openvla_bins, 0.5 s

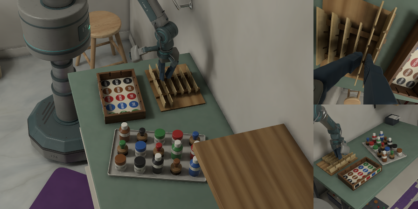R 30 -125 2020, -4 70 72, -96 18 -23, 10. Base. Camera 1432, 4 -70 -72

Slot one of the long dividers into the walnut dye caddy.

128 142 135 126 130 129 30 128 128 128
